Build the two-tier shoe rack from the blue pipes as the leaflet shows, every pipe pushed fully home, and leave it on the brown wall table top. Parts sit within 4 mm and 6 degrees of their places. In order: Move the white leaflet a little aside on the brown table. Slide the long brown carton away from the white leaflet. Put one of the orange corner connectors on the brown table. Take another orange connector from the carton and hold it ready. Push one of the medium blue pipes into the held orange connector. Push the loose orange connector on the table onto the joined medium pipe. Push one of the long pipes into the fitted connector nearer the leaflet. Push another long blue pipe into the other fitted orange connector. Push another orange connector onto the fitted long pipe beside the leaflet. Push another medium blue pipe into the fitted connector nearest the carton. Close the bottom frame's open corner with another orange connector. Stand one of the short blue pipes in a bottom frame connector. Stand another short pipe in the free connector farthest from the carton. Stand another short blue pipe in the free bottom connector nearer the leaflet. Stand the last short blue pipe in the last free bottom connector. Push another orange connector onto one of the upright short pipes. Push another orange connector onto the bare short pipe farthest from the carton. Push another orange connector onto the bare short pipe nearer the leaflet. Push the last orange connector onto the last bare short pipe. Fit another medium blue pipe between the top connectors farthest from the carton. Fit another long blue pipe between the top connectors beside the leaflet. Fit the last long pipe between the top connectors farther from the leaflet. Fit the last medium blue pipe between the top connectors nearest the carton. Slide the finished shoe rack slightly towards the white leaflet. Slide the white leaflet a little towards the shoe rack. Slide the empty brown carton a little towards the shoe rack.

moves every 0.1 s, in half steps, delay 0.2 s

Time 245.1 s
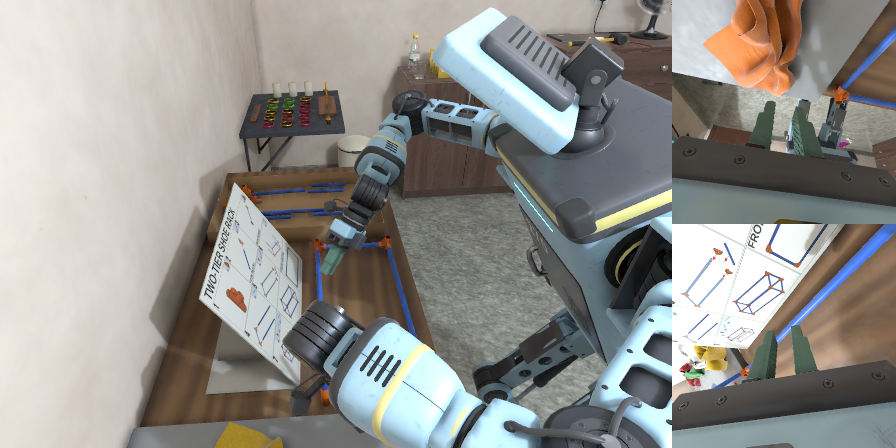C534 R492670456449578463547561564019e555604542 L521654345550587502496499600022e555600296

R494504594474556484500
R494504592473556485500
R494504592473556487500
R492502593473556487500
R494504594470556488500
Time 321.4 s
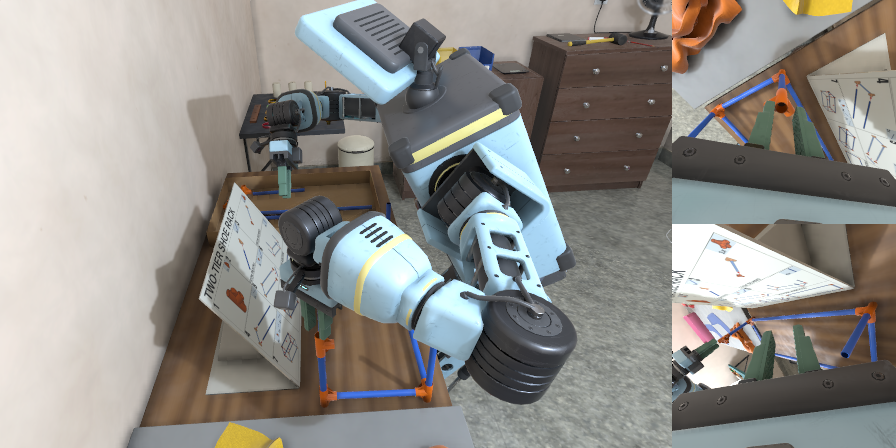C534 R463641492501579439523560577023e496613595 L490640383499600503420498560023e549597333

R422552551531554469500 L481462600531442491500
R422552551532554474500 L480462606532440489500
R420552551533556476500 L482462607534440485500
R420552551533558481500 L480462606535440481500
R421550549532560484500 L478462605535442477500
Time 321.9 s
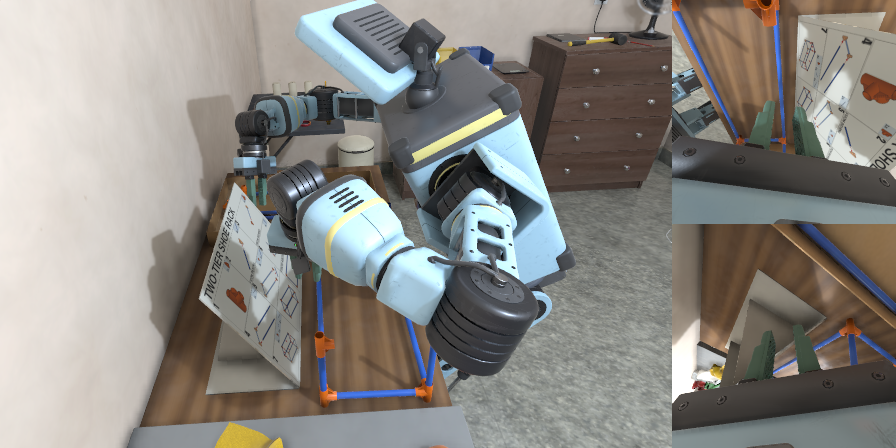C534 R441656506501593464573524564023e489610586 L485630410500595530400497509023e537588336

R420550551531560486500 L480462606536444473500
R420550551531560491500 L480460606535444471500
R426550546530556494500 L481458604534446468500
R437550540526550499500 L481460600535452466500e459474529
R462550526517532500500 L483466583531460469500
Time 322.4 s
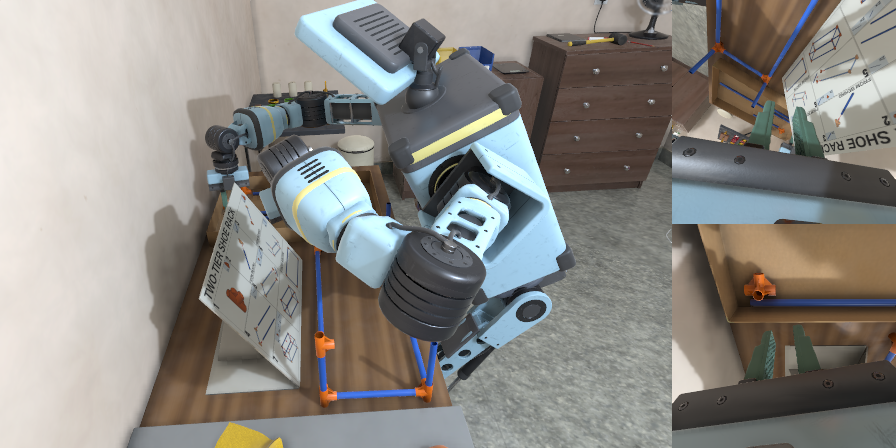C534 R422668519501599490598501522023e483610574 L481620436499583555410524464023e526583342

R484546509508512501500 L488474564522470476500
R495530502 L494486536512484485500
hold
L500500500502500501500
R501500498
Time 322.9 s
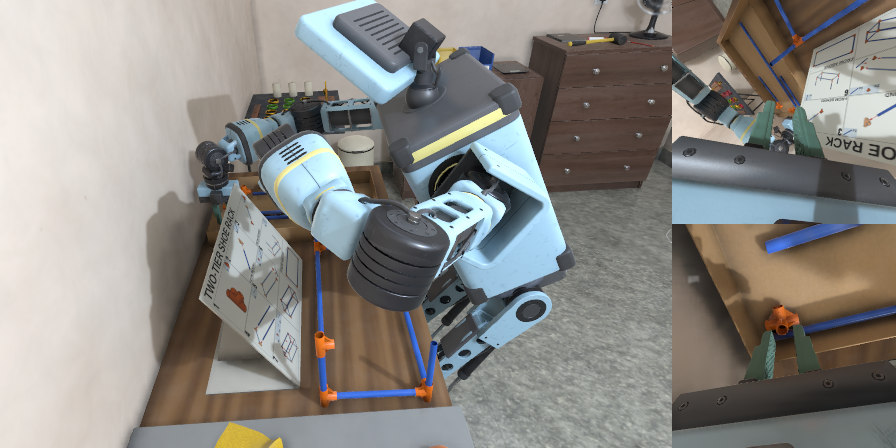C534 R414679524501600500600499503023e479614564 L477613453499571570431550448023e518578348

hold
hold
R497518497499498502500
R497534492497496501500
R498536493
R499528497
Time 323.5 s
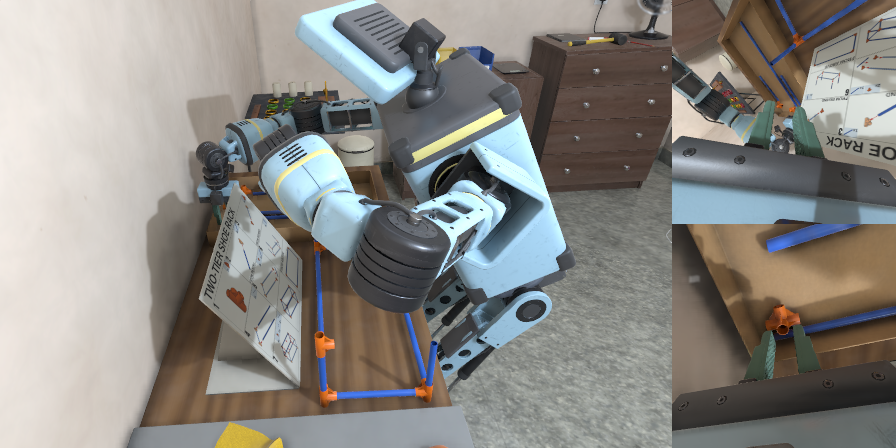C534 R414681523500600500600500504023e479616563 L478613453499571571430550449023e518578348

R500516500
hold
hold
R500502500500500500477
hold
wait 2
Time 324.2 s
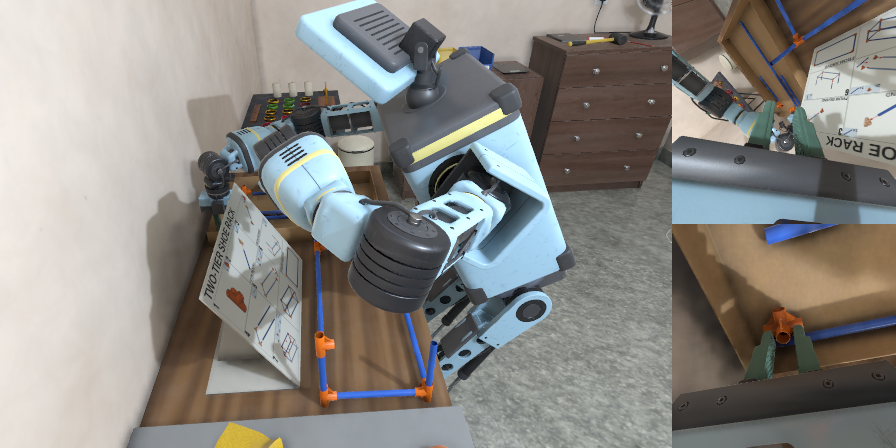C534 R414686522500600499600500505023e479618562 L478613453499571571430550449023e518578348

hold
hold
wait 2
R500486500
R500462500
R500444500
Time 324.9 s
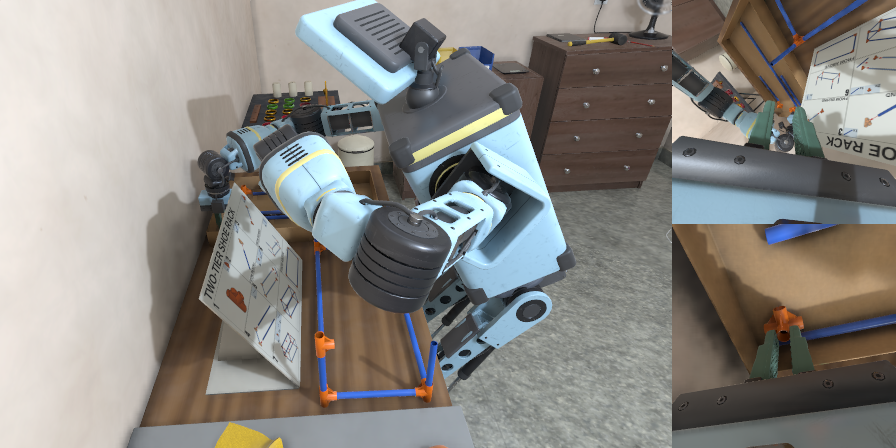C534 R414684522500600499600500505015e479617563 L478613453499571571430550449023e518578348

R500440500
R500428500
R500412500
R500402500
R501398498
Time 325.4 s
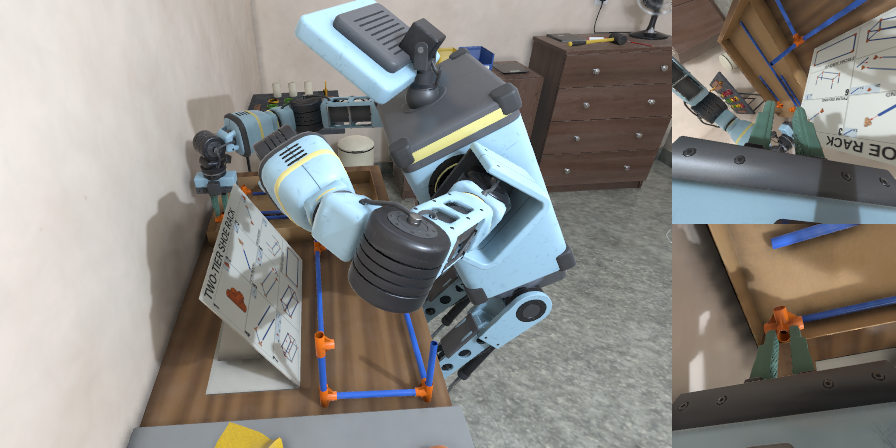C534 R414665522499600499600501504015e479608565 L477613453499571571430550449023e518578348

R501398498
R503398499500498500500
R511400494496492499500e503446497
R522406483492482499500
R543424465484466502500
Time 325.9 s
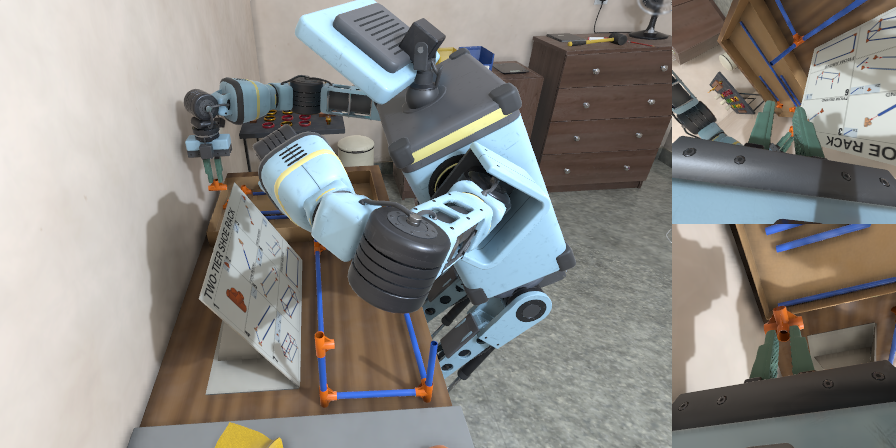C534 R415637522500600498600500507015e479593565 L477613453499571571430550449023e518578348

R564446452474452505500
R577470446470444506500
R580488443469440509500
R581498439469440514500
R581498439468440517500
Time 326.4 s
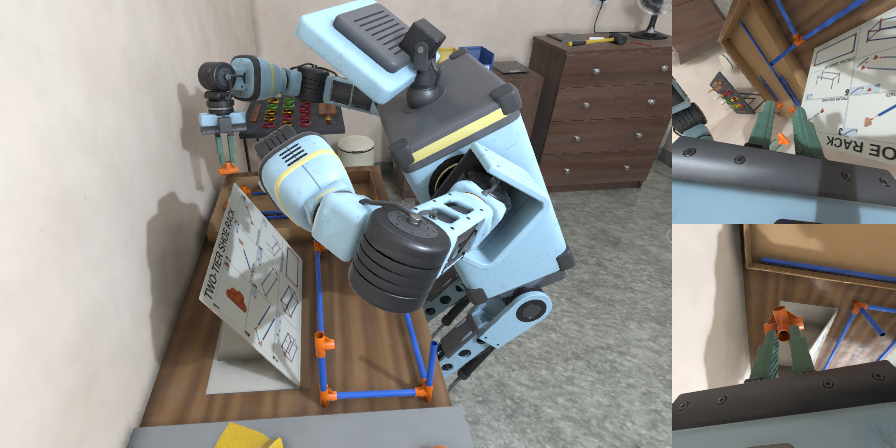C534 R432624509499597476586513549015e484593576 L478613453499571571430550449023e518578348

R581498439468442522500
R579498440467444524500 L499504502
R581498439468446526500e515534527 L494522510
R581500439469448531500e516536525 L488544521
R581510441467450535500e515546521 L484564530
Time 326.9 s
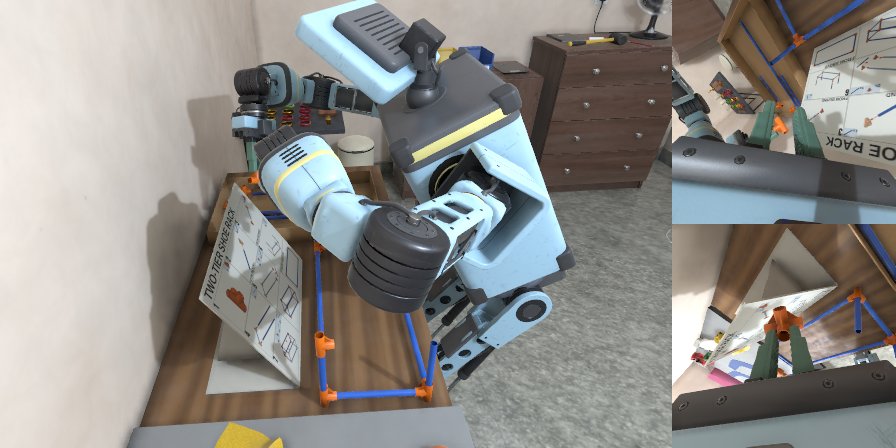C534 R454623492500586449544546577015e488602585 L477615454499571571430550449023e517579348

R575524445469454535500e515554517 L479576537
R556552460477466527500e516556515 L481574538
R534576474485480516500 L486562535
R515578489493490508500 L492548531
R505562498 L495534528
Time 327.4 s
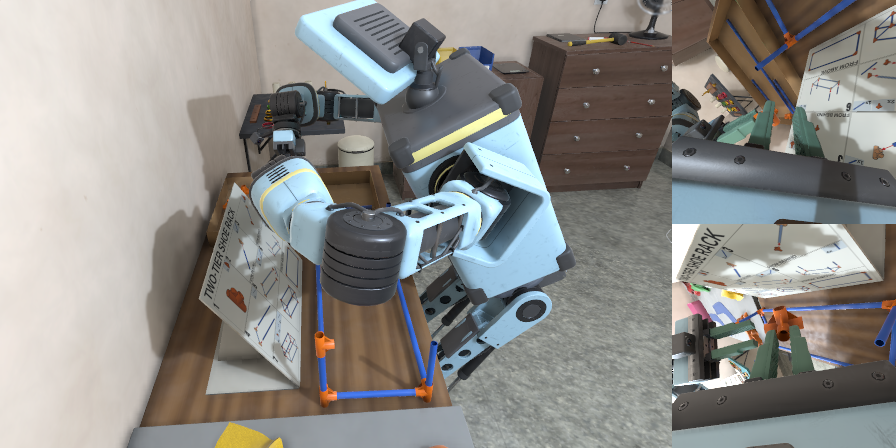C534 R471634480501572430501570572015e492616590 L473633463499571571430550449023e506582356

R500534500 L498520516
R500512500 L500506506
hold
hold
L500510511501500503500
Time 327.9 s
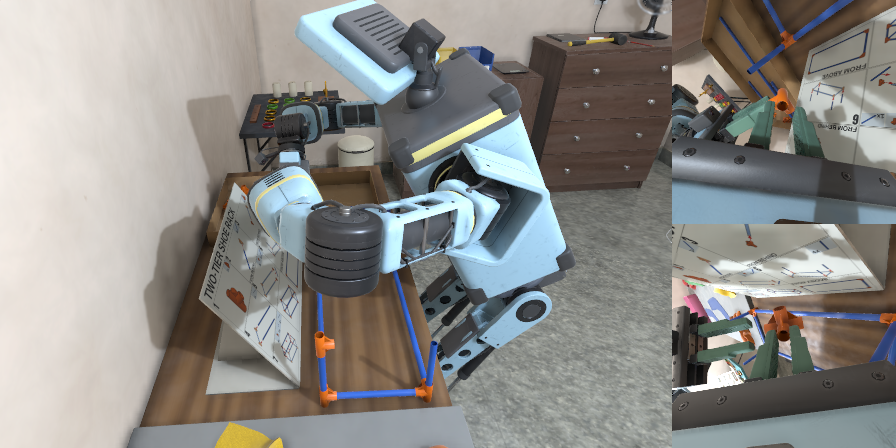C534 R472642480501571429499571571015e494621590 L472638467499571571430550449023e502583359

L500520522502502505500e485498518
L500520522e485496518
L499516519501500503500
L501514515
L501512513
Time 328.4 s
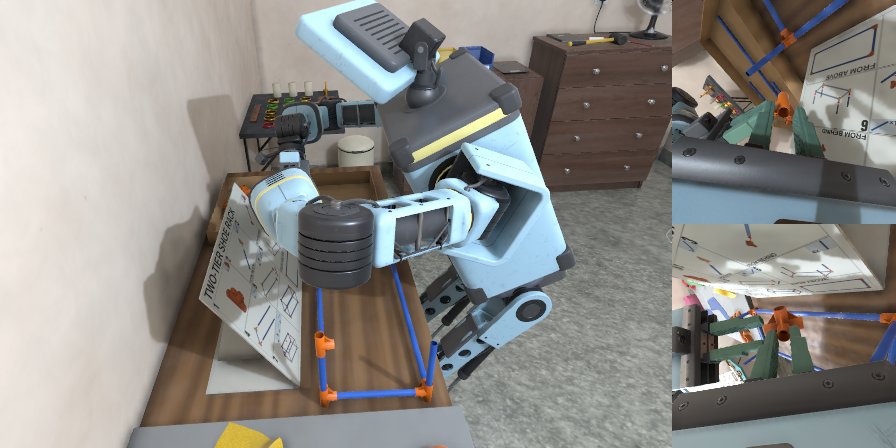C534 R472642480501571429499571571015e494621590 L472642472498570571429549450023e499583363

L499508508
hold
hold
L501500498500500500477
hold
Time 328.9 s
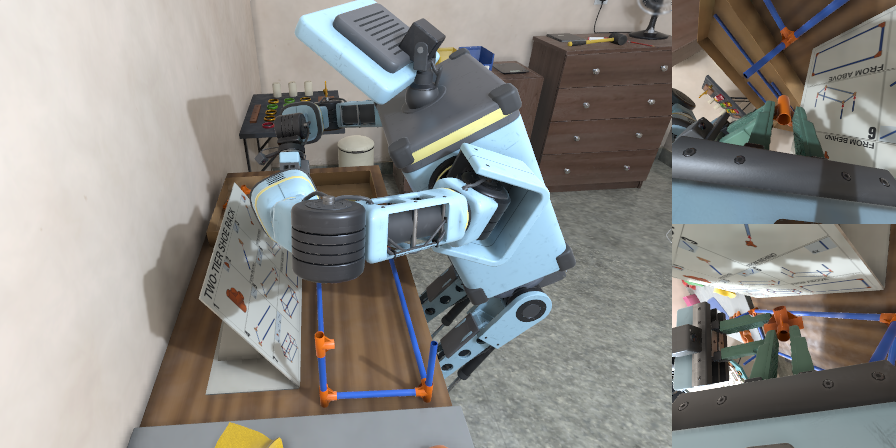C534 R472642480501571429499571571015e494621590 L472644474497570571428549450023e498583365

L500500500
hold
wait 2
R500500500500500500511
hold
hold
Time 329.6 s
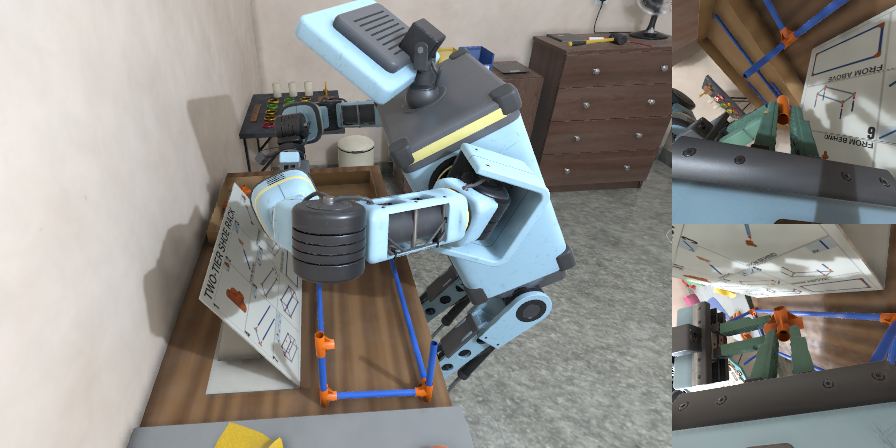C534 R472642480501571429499571571019e494621591 L472644473497570571428549450015e498583364

hold
R500494506 L500498496
R501480520 L501492492
R499470530 L501490492
R500468532
R499476525
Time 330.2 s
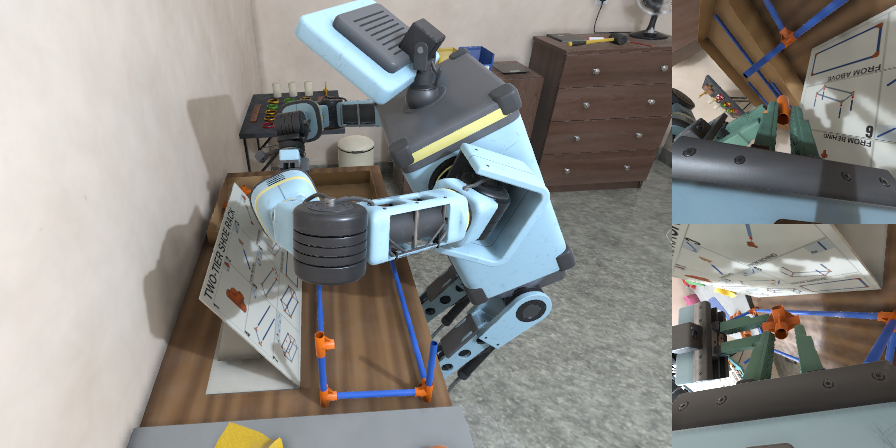C534 R472639483501571429499571571026e496619593 L472643472497570572428549450015e499583363

R500488511
hold
hold
hold
B497500500
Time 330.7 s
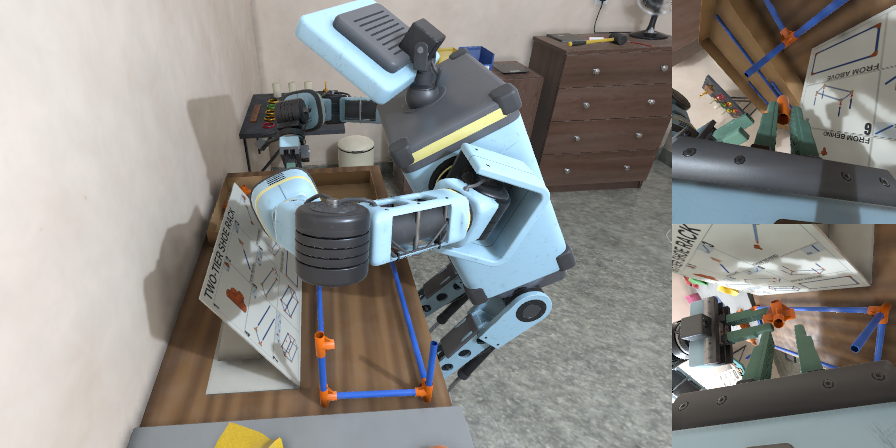C534 R472635487501571429499571571026e497618595 L472643472497570571428549450015e499583363

B487499500
B473497500
B460495500
B451493501
R504498501 B444493501
B441493500
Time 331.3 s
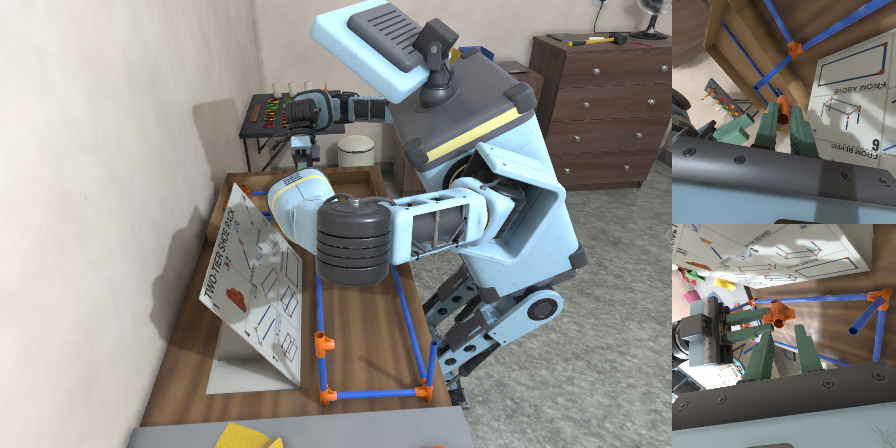C534 R485635488501571429499571571026e513618598 L485643474498570572428549450015e515583365

B441493500
B445493501
B452494501
B462495500
B474496500
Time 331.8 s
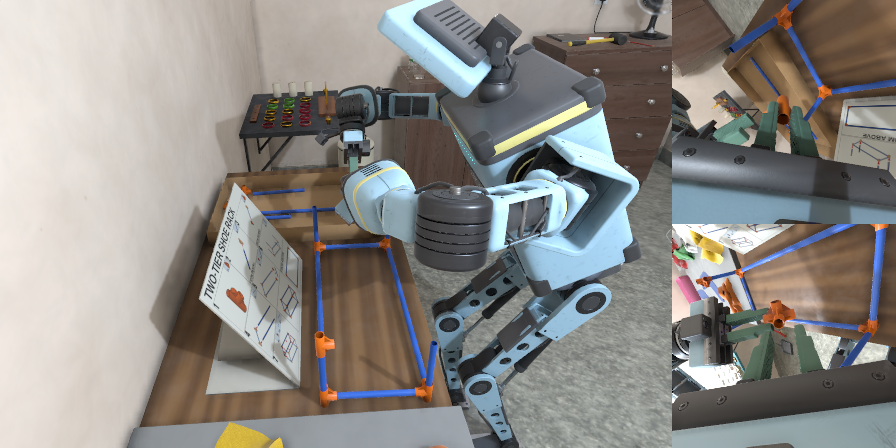C534 R517635493501571429498571571026e544618602 L518642478497570571428548450015e546583369

B488498500
hold
hold
hold
hold
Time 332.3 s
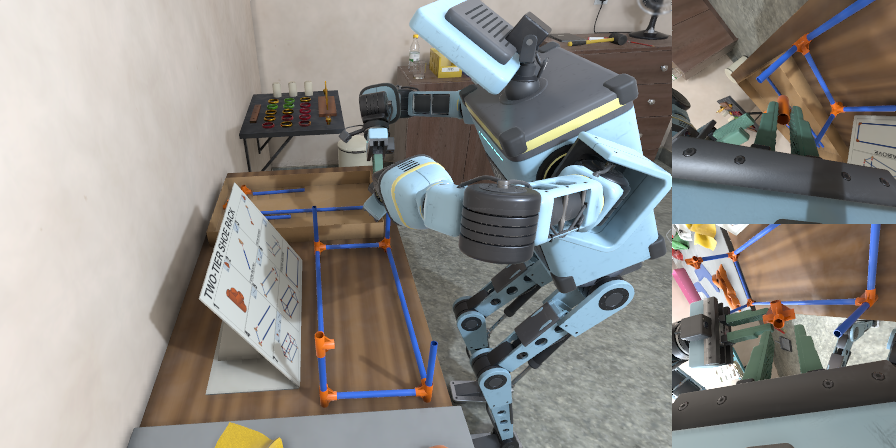C534 R526635494501571429498571571026e551618603 L526643480497570571429549450015e553583371

hold
hold
hold
L503496469496500499500
L506494434491500495500
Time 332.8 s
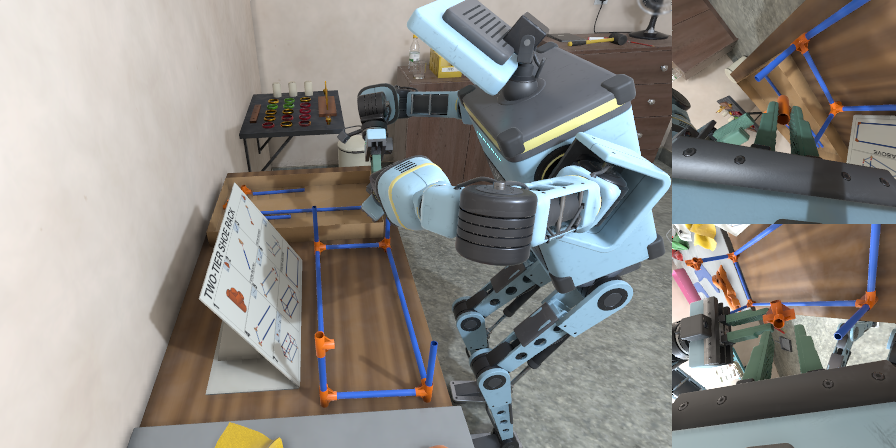C534 R526635494501571429498571571026e551618603 L526643480497570571429549450015e553583371

L509492409488502493500
L510492397486502492500
L510490390486502492500e568504447
L512488391484502492500
L512488391484502492500
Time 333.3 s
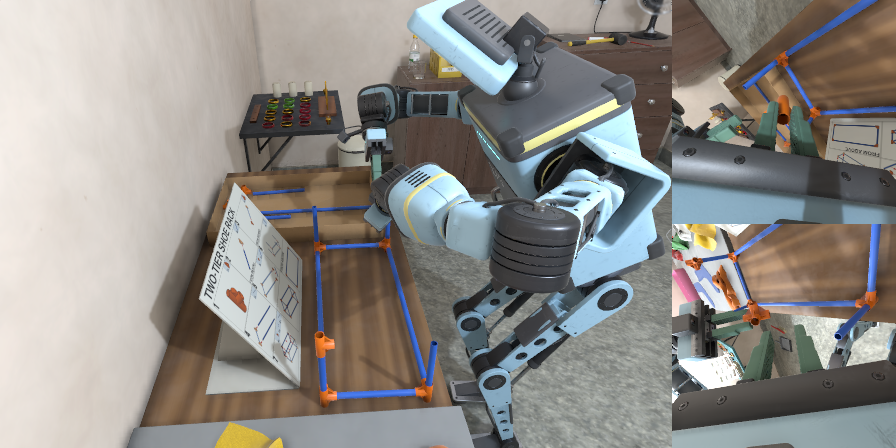C534 R526635494501571429498571571026e551618603 L528641458501576565431547446015e568585356

L510490390484502492500
L508490390484502492500
L510490390484502492500
L510490390484502492500e548506480
L508488390484500492500
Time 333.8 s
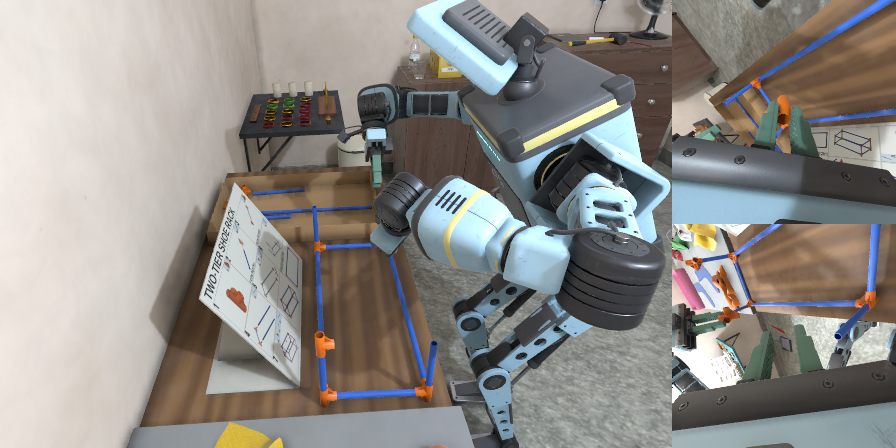C534 R526635494501571429498571571026e551618603 L531637428507584553433544440015e585590346

L510488390484500492500
L511490388484502492500
L509490388482502491500
L509488388482502491500
L508488390484500492500
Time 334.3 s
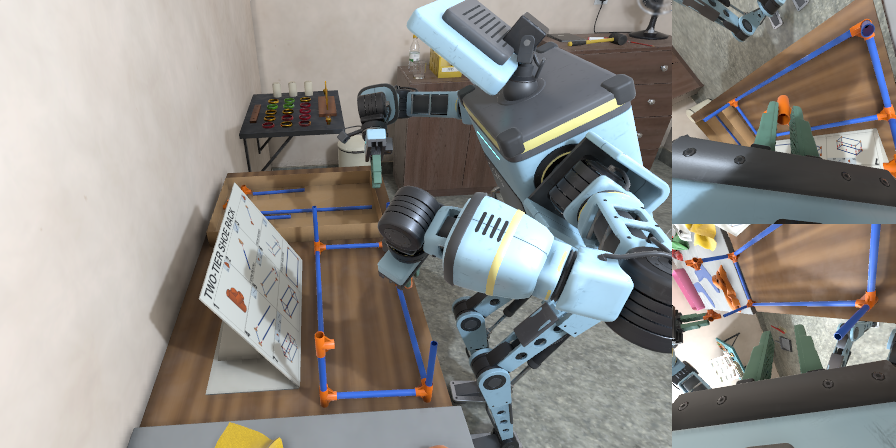C534 R526635494501571429498571571026e551618603 L534634398514590541435540435015e596593342

L510488390484500492500
L510496397484502492500
L507506410487502495500
L504524446491500496500
L502540477
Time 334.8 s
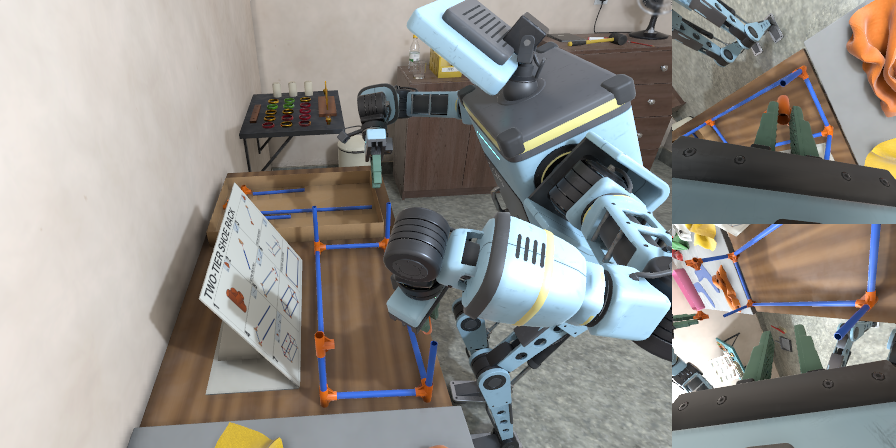C534 R526635494501571429498571571026e551618603 L536632369521594529437535430015e600595341

L500530494
hold
hold
hold
hold
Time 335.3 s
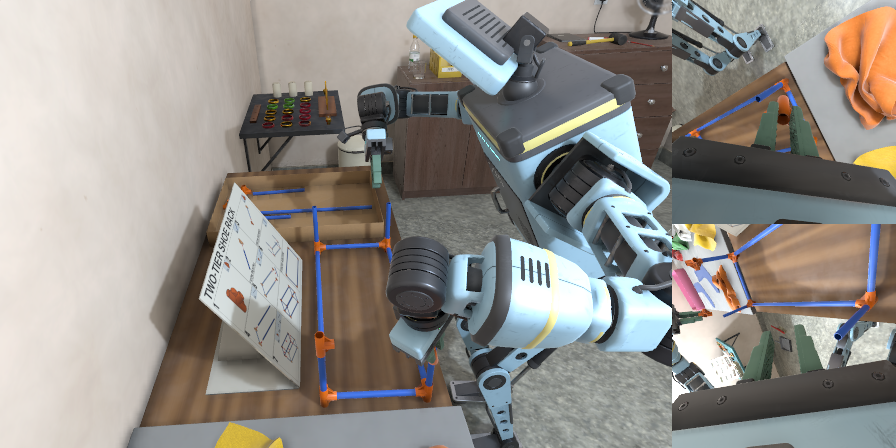C534 R526635494501571429498571571026e551618603 L536638364522594526438534429015e600597341

hold
L497500501
hold
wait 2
L514506518
L529514537
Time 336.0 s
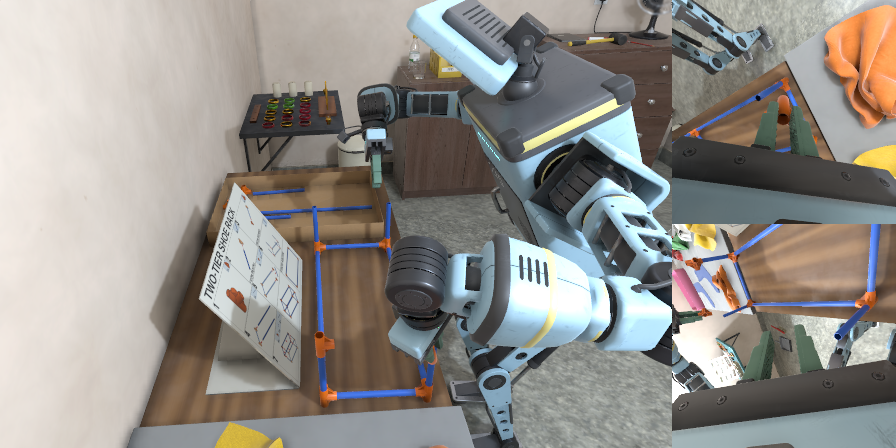C534 R526635494501571429498571571026e551618603 L536638364522594526438534429015e600597341

L535516543499500497500
L530514539
L517508524
L506502507
hold
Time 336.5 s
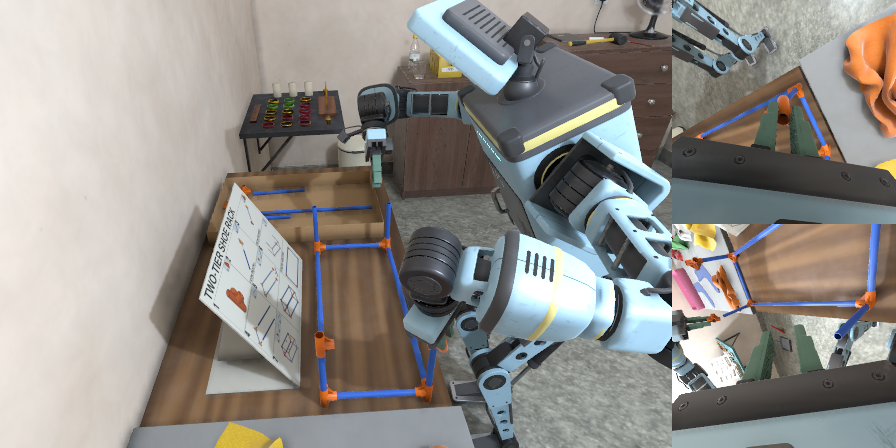C534 R526635494501571429498571571026e551618603 L543641373523594525438534429015e605599340

hold
L493502506
L486504514
L483506517
L483506515
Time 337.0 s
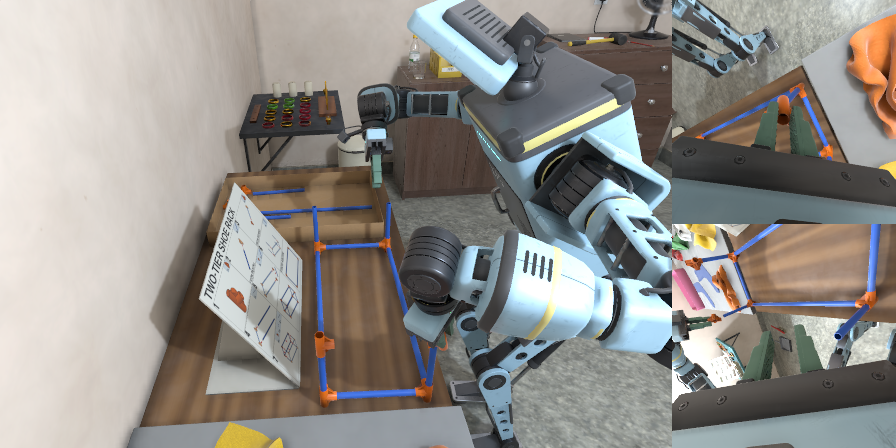C534 R526635494501571429498571571026e551618603 L542642375523594525438534429015e603599340

L489506511501500503500
L498506506
L504506501
L502506501
L501508503
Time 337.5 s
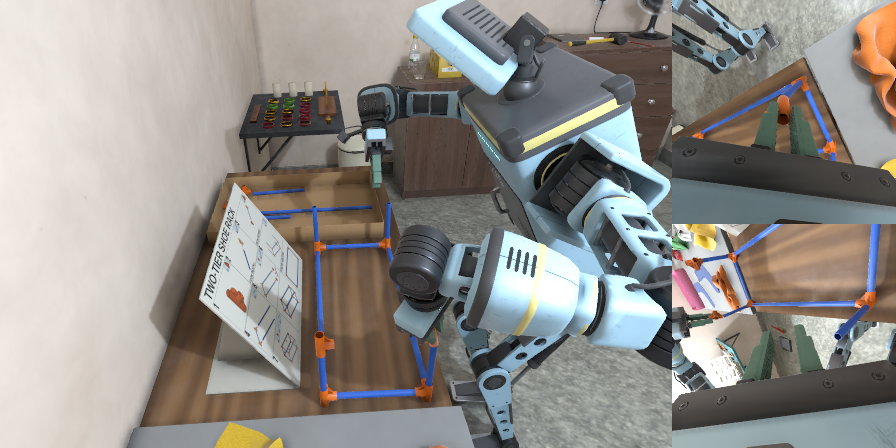C534 R526635494501571429498571571026e551618603 L540643377522594526438534429015e601598340

L501506503
L502502501
L502500501
L501500503
L503500503497500501500
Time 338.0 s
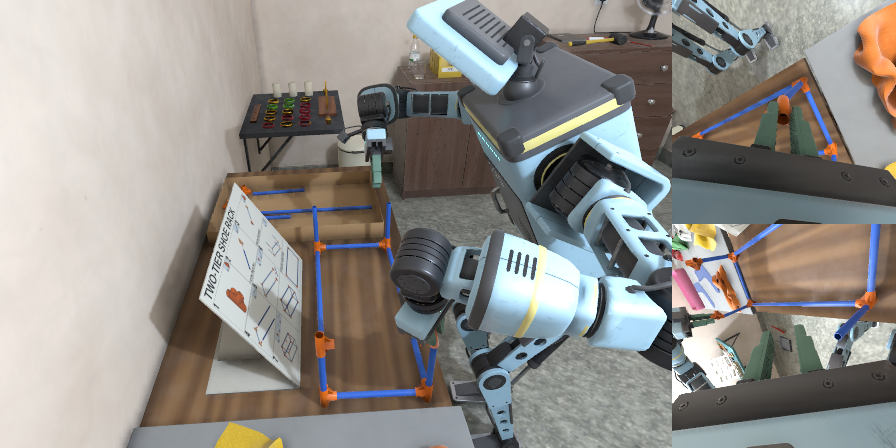C534 R526635494501571429498571571026e551618603 L540645378522594526438534429015e602599340

L504500506490500509500
L506498507481500516500
L506500507478500519500
L506502507477500521500
L506502507478500519500
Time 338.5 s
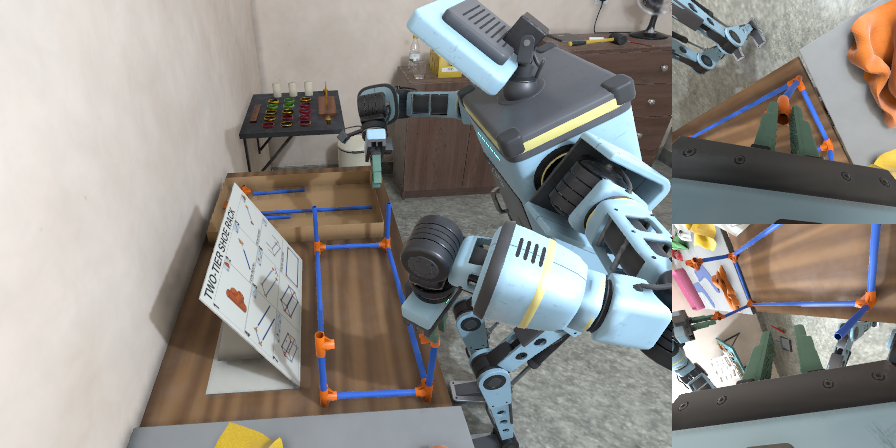C534 R526635494501571429498571571026e551618603 L542645379512598514435518426015e605600340

L504502506481500516500
L501502503487500510500
L500504500
hold
hold
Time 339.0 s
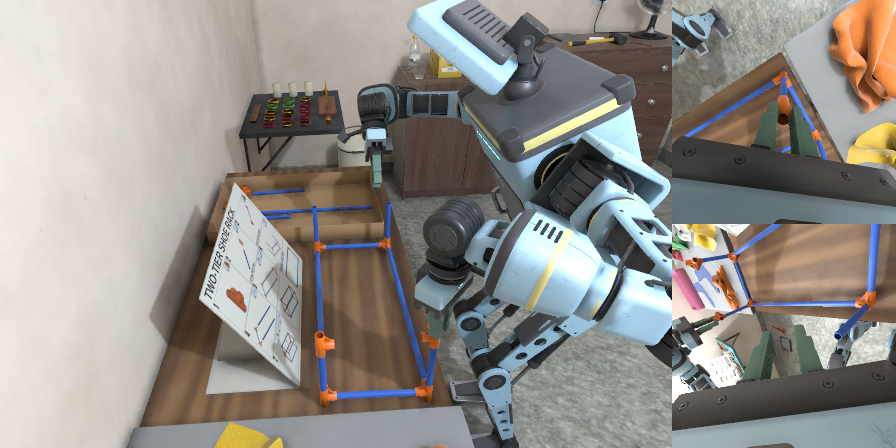C534 R526635494501571429498571571026e551618603 L543645380500600499434499425015e607601340

hold
L502504501
L500508500
L500510500
L500508500
L500506500
